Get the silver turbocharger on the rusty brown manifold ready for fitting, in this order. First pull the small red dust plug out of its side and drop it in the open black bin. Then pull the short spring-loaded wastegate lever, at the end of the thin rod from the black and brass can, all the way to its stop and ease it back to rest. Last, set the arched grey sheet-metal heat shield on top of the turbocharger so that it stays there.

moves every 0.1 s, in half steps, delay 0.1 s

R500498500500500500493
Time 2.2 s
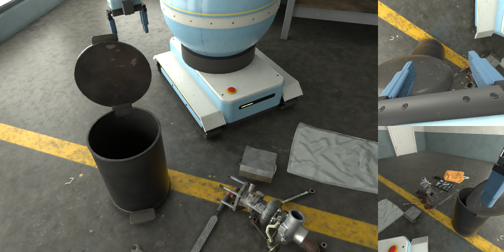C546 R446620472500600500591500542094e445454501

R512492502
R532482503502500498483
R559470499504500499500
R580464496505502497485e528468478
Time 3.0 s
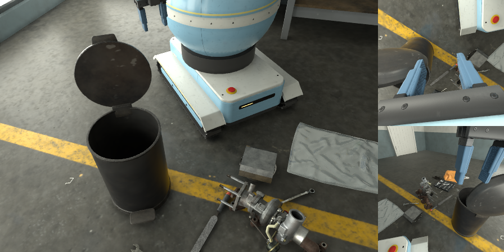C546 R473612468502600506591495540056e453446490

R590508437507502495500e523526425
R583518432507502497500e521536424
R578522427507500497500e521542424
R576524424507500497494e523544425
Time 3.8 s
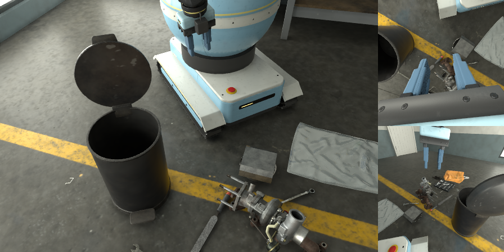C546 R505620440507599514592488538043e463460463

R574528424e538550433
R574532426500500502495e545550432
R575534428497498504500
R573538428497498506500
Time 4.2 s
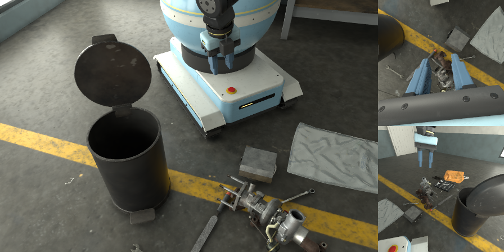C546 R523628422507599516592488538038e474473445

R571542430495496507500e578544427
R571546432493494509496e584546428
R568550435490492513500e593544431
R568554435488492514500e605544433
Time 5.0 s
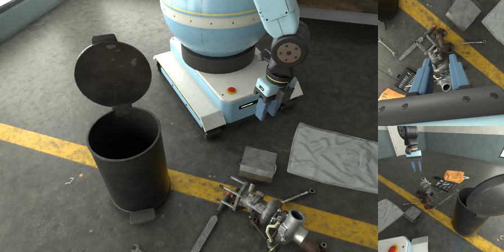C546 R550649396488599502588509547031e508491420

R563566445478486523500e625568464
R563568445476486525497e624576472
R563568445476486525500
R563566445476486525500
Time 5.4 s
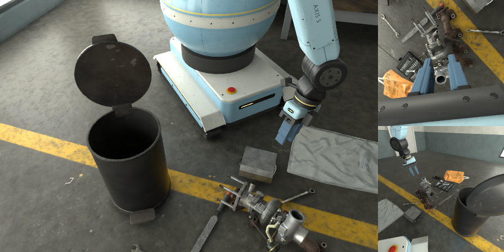C546 R563664385473595486580530552028e534505413

R559568446478486525500
R554570447478486523495
R542572452481488519500e584602517
R525574457485490516496e560604521
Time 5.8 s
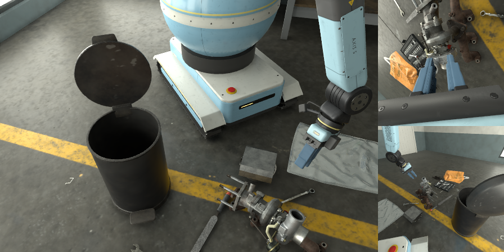C546 R575679373460586469568551553023e558523412

R507574465490494511500e537598524
R494572471493496507496e522592526
R483570475e506584525
R479568479e498580526
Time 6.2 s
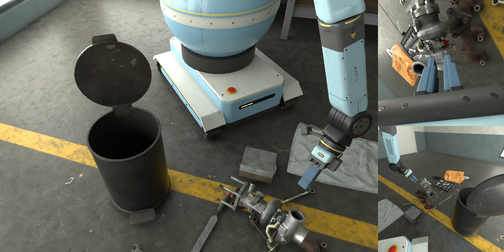C546 R577695366455581463562559553015e568544417

R478556483e494568523
R482544487
R487526492
R494510499498498500497
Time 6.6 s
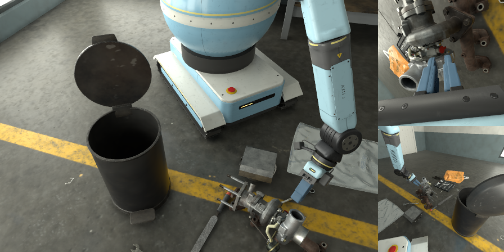C546 R573707363455581462562559553015e567560423

R498498500498500500497
R500496500500500500500
R500496500
hold
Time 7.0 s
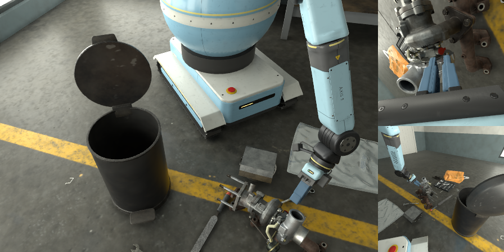C546 R573707363455581462561559553012e567560423

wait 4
R500494500
hold
hold
hold
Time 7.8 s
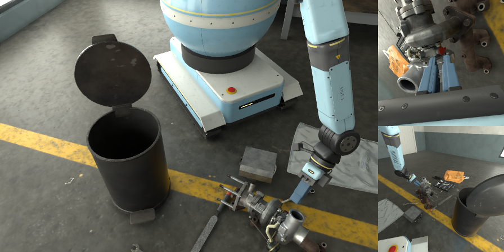C546 R573707363455581462561559553012e567560423

R490506497
R483518493
R479524491
R483522489
R486520488
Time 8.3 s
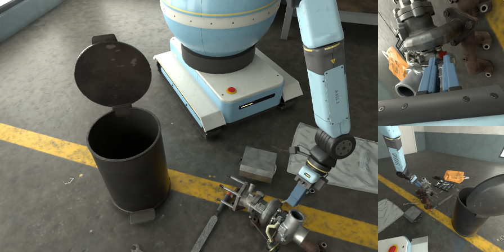C546 R570711362455581462561559553012e566564425

R487520490
R489514492
R492510497
R496506497
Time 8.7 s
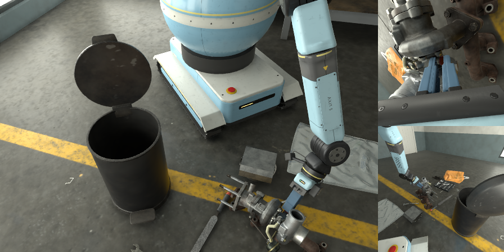C546 R567715359455581462561559553012e566570428

R498506498
hold
hold
hold
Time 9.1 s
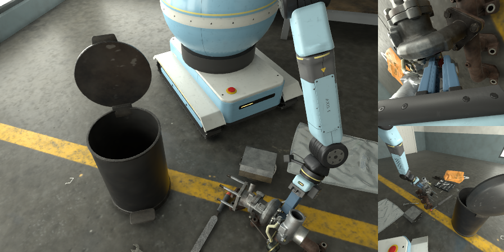C546 R567717359455581462561559552013e566572429

R502502502
R503504505
R505506507
R505506509
R507508509
R507508509
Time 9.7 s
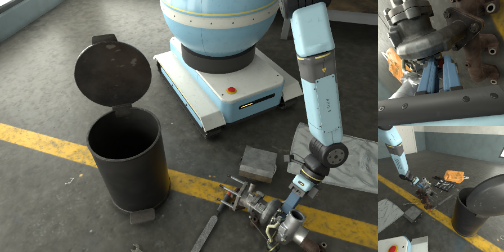C546 R567717359454580461561560552014e566572429

R507508509
hold
hold
hold
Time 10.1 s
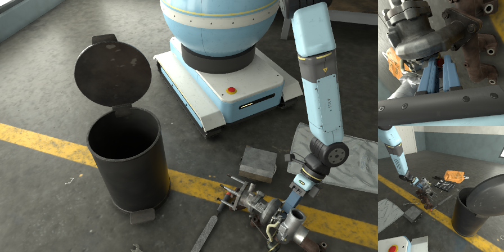C546 R568717360454580461561560552014e567573429

hold
hold
R500500502
R496496499
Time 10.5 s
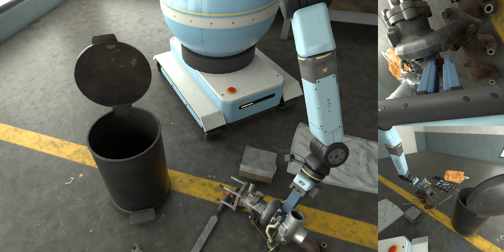C546 R568717360454580461561560552014e567573429

hold
hold
R502500502
R503504505
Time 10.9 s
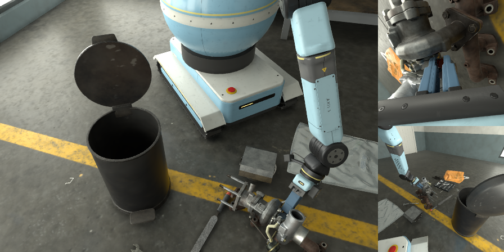C546 R567717360455581462561559552012e566572429

R503506505
R503506505
hold
hold
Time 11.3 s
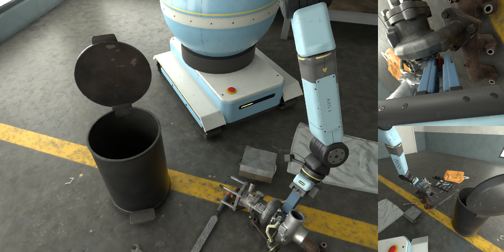C546 R568717360454580461561560552014e567573429

R501504504
R500502502
R498498500
R496496499
hold
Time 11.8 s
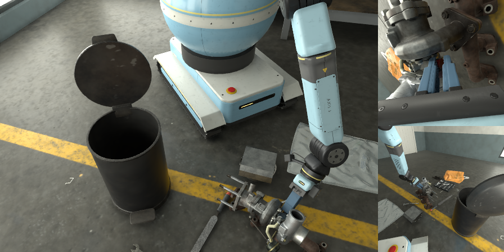C546 R568717360455580462561559552012e566572429

R500498500
R502502502
R504504503
R503504505
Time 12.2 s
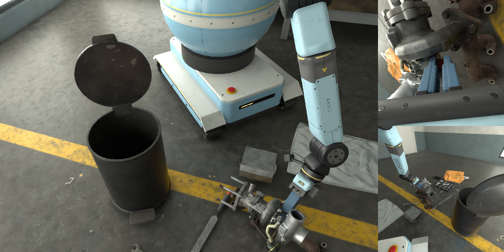C546 R568717360455581462561559552013e566572429

hold
hold
R500500502e490504500
R498496500
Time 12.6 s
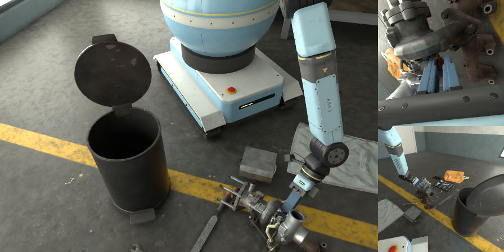C546 R568717360455580462561560552013e567573429

hold
hold
R500498502
R502502502
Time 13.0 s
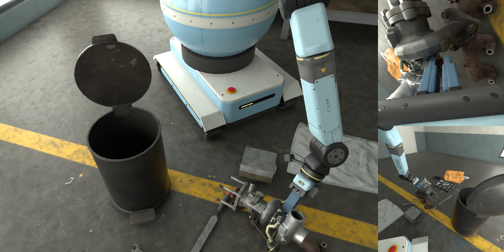C546 R568717360455581462561559552012e565573429

R503502505
R503502505
hold
hold
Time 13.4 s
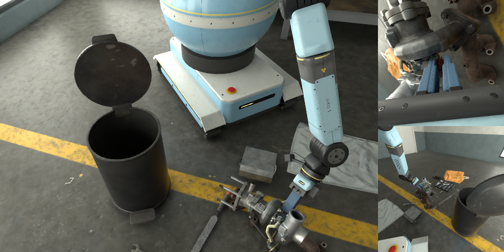C546 R568717360455580462561559552013e566573429

hold
R500500502500500498496
R500498500
hold
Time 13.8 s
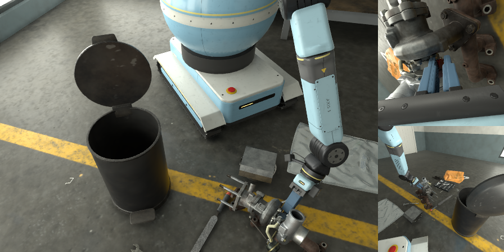C546 R568717360455581461561559552013e566573429

R502500502
R500500502
R498498500
hold
R500498500502500500503
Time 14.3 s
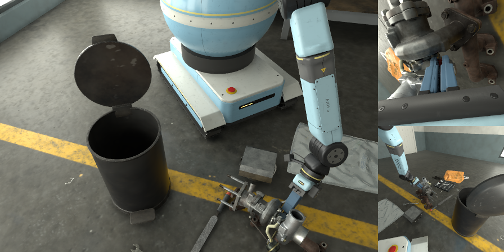C546 R568717360455581462562559552008e566572429

R500498502500500500503
R500498500500500500503
R498498500500500500496
hold
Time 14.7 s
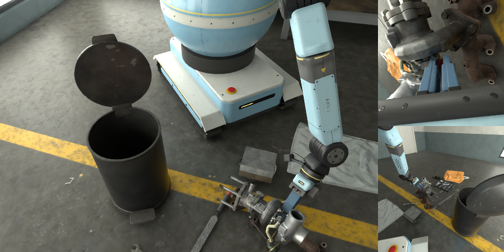C546 R568717360455581462561559553011e566572429

hold
hold
hold
R500500502500500498497
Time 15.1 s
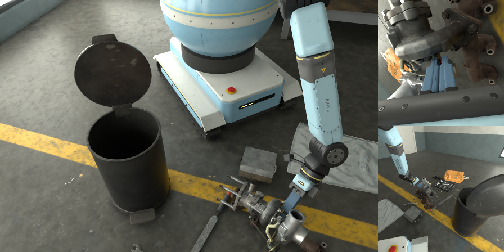C546 R567717360455581462561559552005e566572429

hold
hold
R498498500500502500504
hold
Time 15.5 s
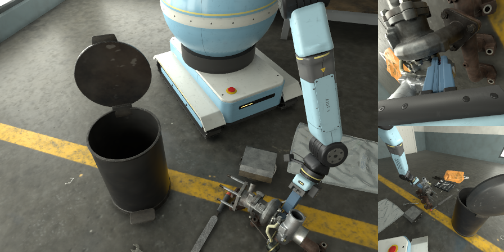C546 R568717360456581462562558552003e565572429

hold
R498498500500500502497
hold
hold
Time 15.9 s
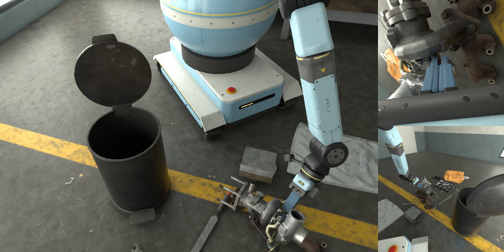C546 R568717360455581462562559552005e566573429

R500496500500500500508
R500496500500500500490
R500496500500500500505
hold
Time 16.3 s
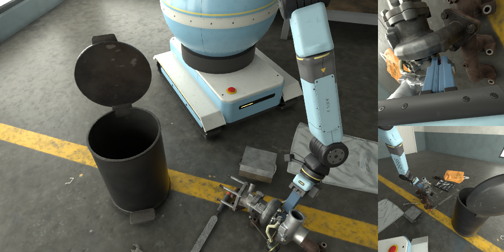C546 R568717360455581462562559553004e565572429

hold
hold
R498498500
hold
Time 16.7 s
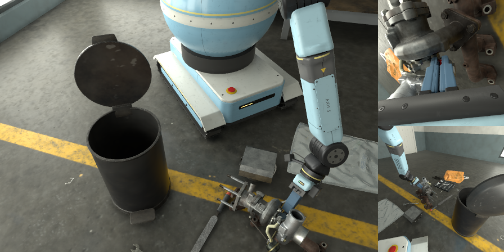C546 R568717360455581462562559553006e565572429

hold
R498496500500500500504
R498496500500500500504
R498498500500500500504
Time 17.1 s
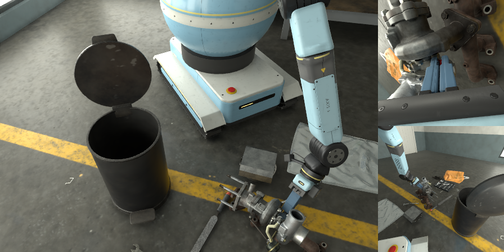C546 R567717360455581462562559553010e565572429

R498498500500500500497
hold
hold
hold
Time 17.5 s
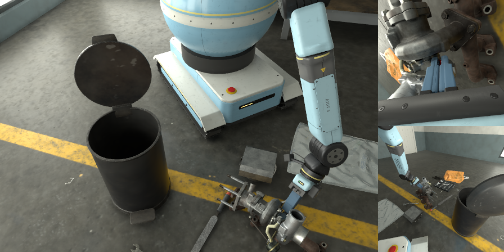C546 R567717360455581462562558553005e565572429

hold
hold
R500500500498500500500
hold
R502500502
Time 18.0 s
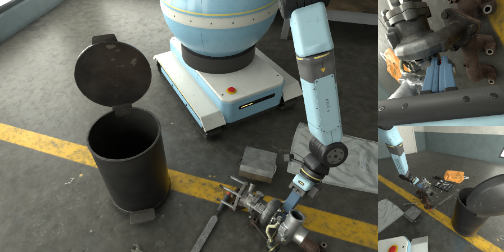C546 R567717360455581462562559552005e566572429

hold
R503500505
hold
R503498505
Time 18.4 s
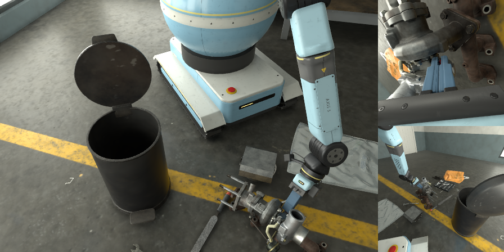C546 R568718361455581462562559552004e566572429

hold
R504496503
R504496503
R503496505
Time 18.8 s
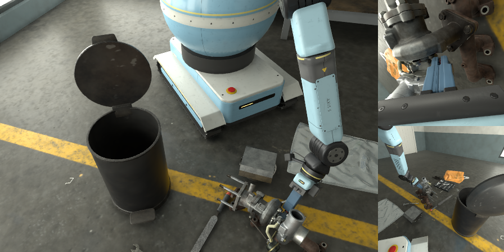C546 R568718361455581462562559552004e566572429

R503496505
R505496505
hold
R502496502
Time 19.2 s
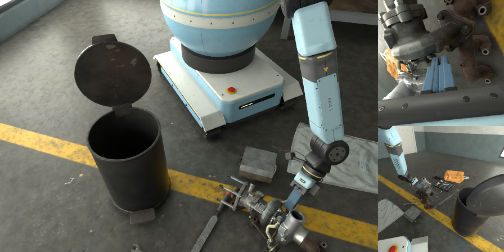C546 R569717362456581462562559552004e567572429

hold
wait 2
R503476505
R509454509
R515428510
